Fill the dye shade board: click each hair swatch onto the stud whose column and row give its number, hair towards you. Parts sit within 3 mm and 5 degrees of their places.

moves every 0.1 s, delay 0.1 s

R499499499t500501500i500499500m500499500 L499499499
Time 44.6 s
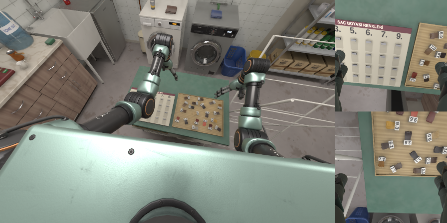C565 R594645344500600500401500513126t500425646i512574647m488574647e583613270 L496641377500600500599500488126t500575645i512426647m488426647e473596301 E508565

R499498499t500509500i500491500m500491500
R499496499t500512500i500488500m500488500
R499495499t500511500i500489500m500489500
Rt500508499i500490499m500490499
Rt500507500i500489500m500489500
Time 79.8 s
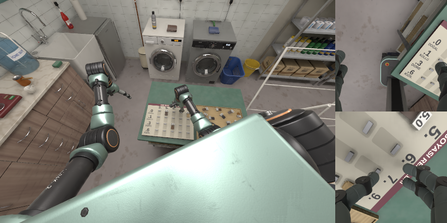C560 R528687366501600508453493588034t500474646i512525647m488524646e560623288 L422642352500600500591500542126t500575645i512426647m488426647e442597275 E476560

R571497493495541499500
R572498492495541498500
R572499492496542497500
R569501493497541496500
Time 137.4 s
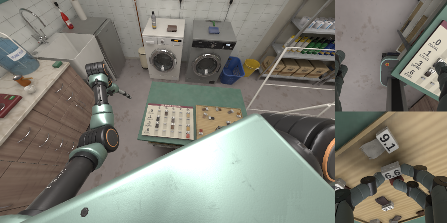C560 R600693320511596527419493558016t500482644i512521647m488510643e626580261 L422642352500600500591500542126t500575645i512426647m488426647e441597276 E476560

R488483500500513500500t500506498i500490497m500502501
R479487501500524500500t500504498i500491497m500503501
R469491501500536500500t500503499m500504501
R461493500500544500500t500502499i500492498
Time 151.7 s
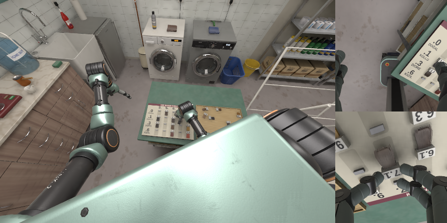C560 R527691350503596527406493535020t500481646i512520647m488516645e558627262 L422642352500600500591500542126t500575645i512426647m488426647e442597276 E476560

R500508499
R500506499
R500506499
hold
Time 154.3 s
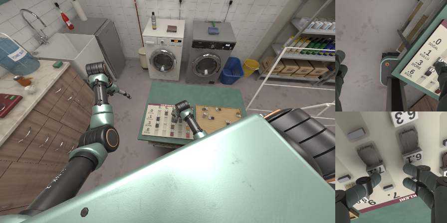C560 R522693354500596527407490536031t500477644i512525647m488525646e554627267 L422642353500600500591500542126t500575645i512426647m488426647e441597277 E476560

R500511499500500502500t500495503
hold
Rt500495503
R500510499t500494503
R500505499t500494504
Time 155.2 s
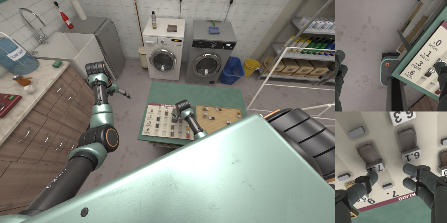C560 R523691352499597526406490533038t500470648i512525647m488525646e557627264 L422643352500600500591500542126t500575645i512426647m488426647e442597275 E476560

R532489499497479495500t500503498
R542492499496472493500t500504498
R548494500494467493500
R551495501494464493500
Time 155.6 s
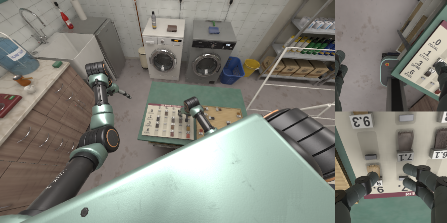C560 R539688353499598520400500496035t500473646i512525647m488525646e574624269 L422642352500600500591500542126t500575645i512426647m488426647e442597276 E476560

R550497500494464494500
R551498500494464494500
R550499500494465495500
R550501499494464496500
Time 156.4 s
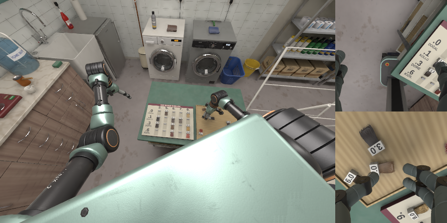C560 R579689353499600501450501414034t500473646i512525647m488525646e604606280 L422642352500600500591500542126t500575645i512426647m488426647e441597275 E476560

R519504499498485499500
R509502498
hold
R500499499500500500500
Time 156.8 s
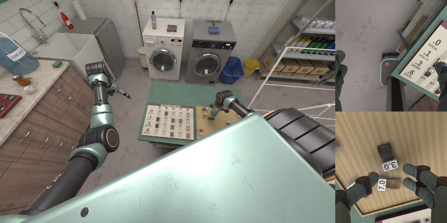C560 R585691353500600499462499408034t500473646i512525647m488525646e605605281 L422642352500600500591500542126t500575645i512426647m488426647e441597275 E476560

R499499499
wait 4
R499498498
hold
hold
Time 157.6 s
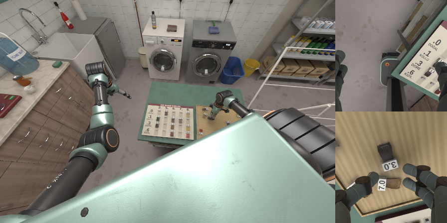C560 R584691353500600499462499408034t500473646i512525647m488525646e605605281 L422642352500600500591500542126t500575645i512426647m488426647e441597275 E476560

hold
R500506499
R499512500
R499516500
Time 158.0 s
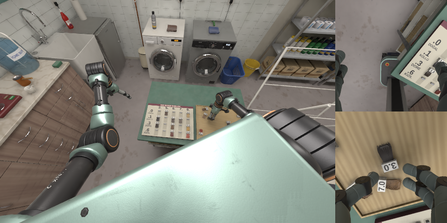C560 R584693353500600499462499408034t500473646i512525647m488525646e603607281 L422642352500600500591500542126t500575645i512426647m488426647e441597275 E476560

R499514500
R499512498
R500508498
hold
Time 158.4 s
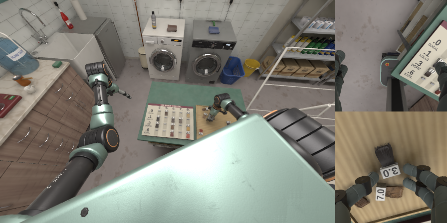C560 R584699353500600499462499408034t500473646i512525647m488525646e599609281 L422642352500600500591500542126t500575645i512426647m488426647e442597275 E476560

hold
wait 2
Rt500505500i500495500m500496501
Rt500506500
Rt500506500i500495500m500495500
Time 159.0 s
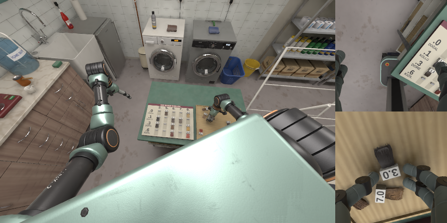C560 R584699353500600499462499408031t500476646i512523647m488524647e599610281 L422642352500600500591500542126t500575645i512426647m488426647e442597275 E476560

Rt500502499i500499499m500498499
Rt500506498i500495499m500495499
Rt500510496i500491497m500492497
R500497499t500514495i500488497m500490497
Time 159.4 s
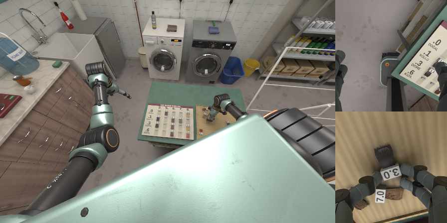C560 R584699353500600499462499408022t500480645i512521646m488519646e599610281 L422642352500600500591500542126t500575645i512426647m488426647e442597275 E476560

R499489499i500488496
R498480499t500510497
R495477499500502500500t500507498i500488497m500499500
R489479500500505499500t500505499i500489497m500501501
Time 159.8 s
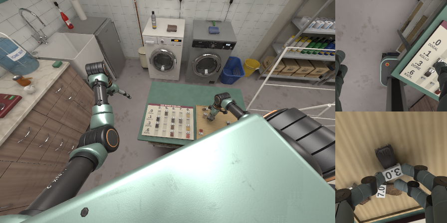C560 R584694354500600499462499408016t500483644i512522647m488511644e603607281 L422642352500600500591500542126t500575645i512426647m488426647e442597275 E476560

R473484503500511500500t500504499i500491497m500503501
R457489506500518500500t500503499i500492498m500503501
R443493508500525500500t500502499i500493498m500504501
R433494510500529500500i500494498
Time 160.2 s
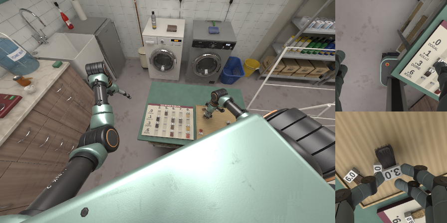C560 R574689355500600499449499414018t500482645i512521647m488513644e598610282 L421642352500600500591500542126t500575645i512426647m488426647e441597276 E476560

R430495510500530499500t500502499
R430496510500530499500t500503499i500493498
R431497509500530500500t500505499i500492498m500499500
R430498510500531500500t500507498
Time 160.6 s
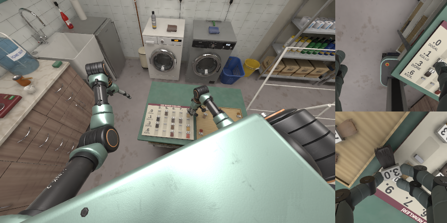C560 R543687360500600499415500448020t500481645i512520647m488515645e568622286 L422642352500600500591500542126t500575645i512426647m488426647e442597275 E476560

R430499510500530500500i500492498
R430500510500530500500m500499500
R430502510500530500500t500505499i500492498
R431503510500530500500t500504499i500493498m500501500
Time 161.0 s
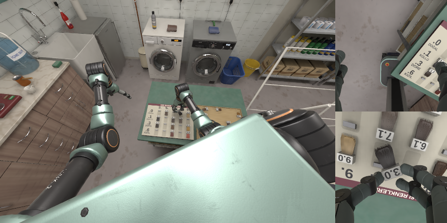C560 R514687364500600499401500488018t500482645i512521647m488514645e542620293 L422642352500600500591500542126t500575645i512426647m488426647e442597275 E476560

R435504509501529500500t500503499
R443505508501526500500t500502499i500494498
R457504505501519500500m500502501
R474503503500512500500
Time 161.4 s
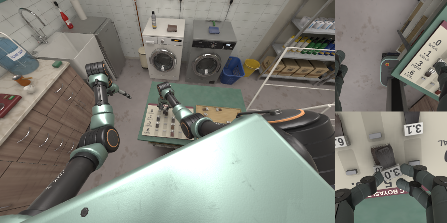C560 R489690368500600499404500527020t500481646i512521647m488515645e525610302 L422642352500600500591500542126t500575645i512426647m488426647e442597275 E476560

R489502500500506501500t500504499m500501501
Rt500505499i500493499m500499500
R501499498i500493498
hold
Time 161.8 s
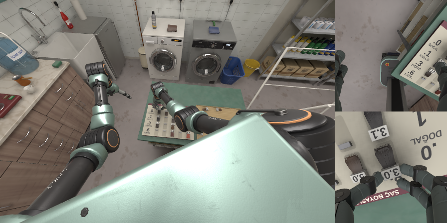C560 R484691369500600499406500534020t500481646i512520647m488516646e523608304 L422642351500600500591500542126t500575645i512426647m488426647e443597275 E476560

Rt500503499i500494498m500501500
Rt500502499i500495499
R501499499i500496499m500502500
Rt500502499
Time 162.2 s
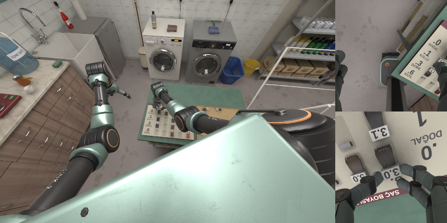C560 R484691369499600499406500534021t500480646i512520647m488516646e523608304 L422642352500600500591500542126t500575645i512426647m488426647e442597275 E476560

hold
Rt500504499i500494498m500499500
Rt500505498
Rt500506498i500493498m500498499
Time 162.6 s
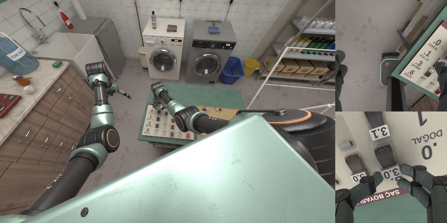C560 R484691369499600499406500534021t500480646i512520647m488516646e523608304 L422642352500600500591500542126t500575645i512426647m488426647e442597275 E476560

R501501499500501500500
R501505498500503500500
R500508498500504500500
R500509498
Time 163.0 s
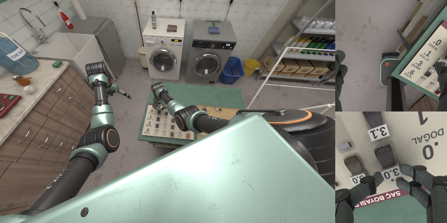C560 R484693369499600499407500537020t500481645i512520647m488515645e523607305 L422642351500600500591500542126t500575645i512426647m488426647e442597275 E476560

R500507499
R501505499
R501503498
R501501498
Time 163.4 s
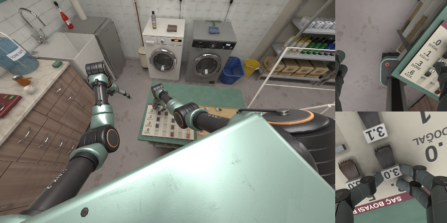C560 R484696369499600499407500538019t500481645i512520647m488515645e522606307 L422642351500600500591500542126t500575645i512426647m488426647e442597275 E476560

hold
hold
Rt500504499i500494498
R500498499t500501500i500498500
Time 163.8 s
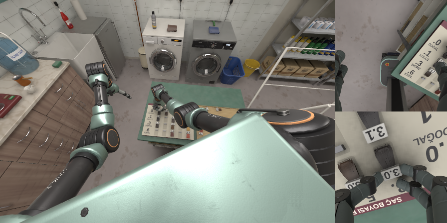C560 R484696369499600499407500538020t500481645i512520647m488515645e522605307 L422642352500600500591500542126t500575645i512426647m488426647e442597275 E476560

R500497499t500499500i500501500m500501500
R501496498t500498500i500502500m500502500
R501494498t500497500i500503500m500504500
R500490498t500496500i500504500m500505500
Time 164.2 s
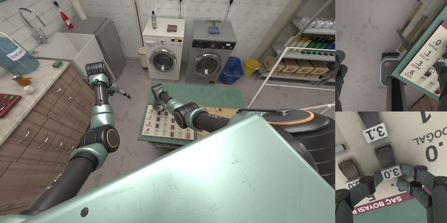C560 R484695369499600499407500538024t500479646i512522647m488517645e523606306 L422642351500600500591500542126t500575645i512426647m488426647e442597275 E476560

R498488498500500501500t500496500m500506501
R496489499t500497500m500506502
R490492501501500503500t500498500
R486495502501500504500m500503501
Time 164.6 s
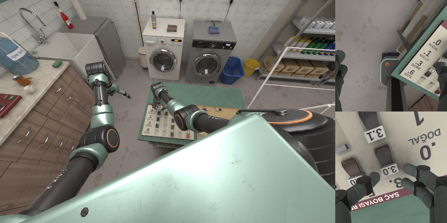C560 R482692370497600499407498538032t500475646i512525647m488523647e522607305 L422642352500600500591500542126t500575645i512426647m488426647e442597275 E476560

R487500501500500504500m500502500
R491503501500500503500
R497507500
R501509498
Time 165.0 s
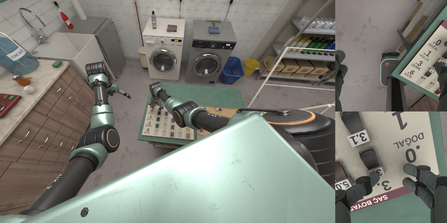C560 R477693371493600499408494538034t500474645i512525647m488525647e521603308 L422642352500600500591500542126t500575645i512426647m488426647e442597275 E476560

R503510497
R503512497
R503512498
hold
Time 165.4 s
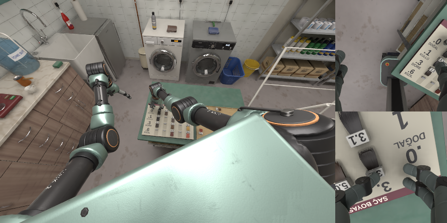C560 R477694372494600499408495538033t500475644i512525647m488525647e519600313 L422642352500600500591500542126t500575645i512426647m488426647e442597277 E476560

Rt500498502
hold
R502510498t500497503
R502504498
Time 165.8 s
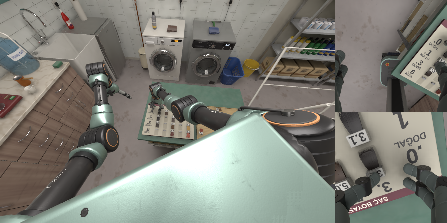C560 R477694372495600499408495538033t500475644i512525647m488525647e519600313 L422642353500600500591500542126t500575645i512426647m488426647e442597277 E476560

R503497498
R507491498
R514487497501501501500t500497502
R528487494502504500500t500500499
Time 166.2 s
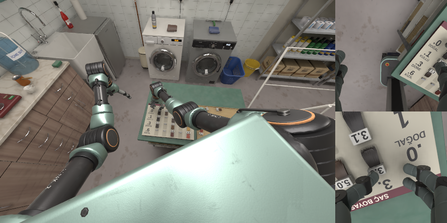C560 R480691370494600499408494538036t500472647i512525647m488525647e523607304 L422643351500600500591500542126t500575645i512426647m488426647e443597274 E476560

R544489492502506498500t500501499
R559492492503507497500
R566494493503508497500t500501499
R570496493503509497500
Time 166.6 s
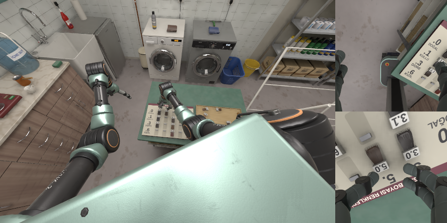C560 R502687368497600504412495547035t500474646i512525647m488525647e537619294 L422642352500600500591500542126t500575645i512426647m488426647e442597276 E476560

R569497493503509497500
R571498492503509496500
R570499492503509497500
R570500492503509497500
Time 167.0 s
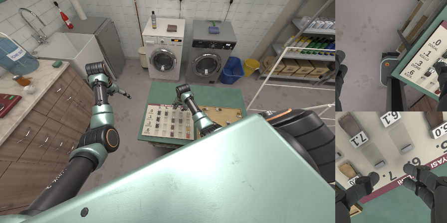C560 R531687366502600508419496558034t500474645i512526647m488525647e560623287 L422642352500600500591500542126t500575645i512426647m488426647e442597275 E476560

R570501492503509497500
R570502492504509497500
R570503493504509497500
R564504493504508498500
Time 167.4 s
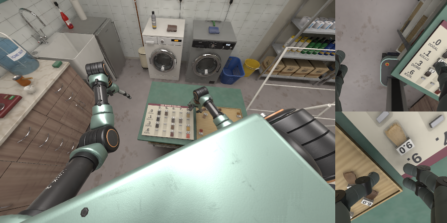C560 R560688364507599513427496568034t500474645i512525647m488525647e584618282 L422642352500600500591500542126t500575645i512426647m488426647e442597275 E476560

R558505493503508498500
R543505494503506498500
R527504496
R512502498501501499500
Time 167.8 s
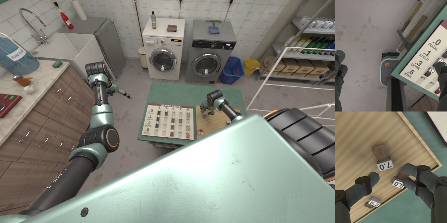C560 R578690362510598516432495573034t500474645i512525647m488525647e597611280 L422642352500600500591500542126t500575645i512426647m488426647e441597275 E476560

R503499499
hold
R499499498500500500500
R500500498
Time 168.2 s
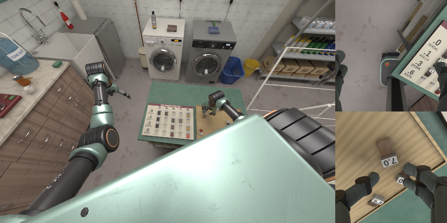C560 R580691362511598516433495574034t500474645i512525647m488525647e598611280 L422642352500600500591500542126t500575645i512426647m488426647e442597275 E476560

R500506498
R499512499500499500500
R499515499
R498514499500499500500
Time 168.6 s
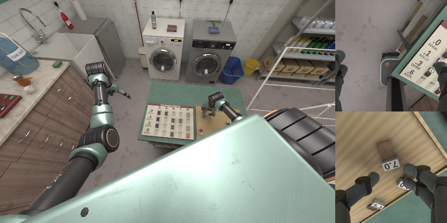C560 R579695362510598516432495573034t500474645i512525647m488525647e595613280 L422642352500600500591500542126t500575645i512426647m488426647e441597275 E476560

R499510499
R500507499
R500503499
hold
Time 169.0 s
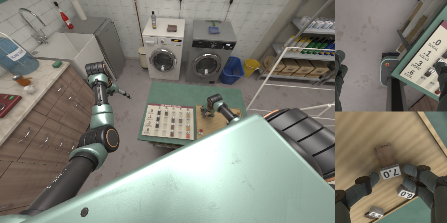C560 R579699362510598516432495573034t500474645i512525647m488525647e593614280 L422642352500600500591500542126t500575645i512426647m488426647e442597275 E476560

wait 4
R499498499
hold
hold
hold
Rt500505500i500494499m500495500
hold
Ri500494500m500495500
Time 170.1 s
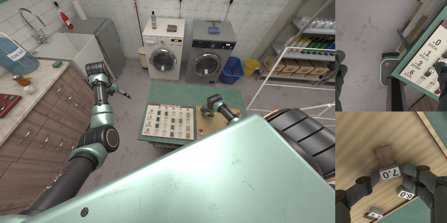C560 R579699362510598516432495573028t500477645i512522647m488522647e593614280 L422642352500600500591500542126t500575645i512426647m488426647e442597275 E476560

Rt500501500i500499500m500499500
Rt500506498i500495499m500495499
Rt500513496i500490497m500491497
Rt500517493i500487495m500487495
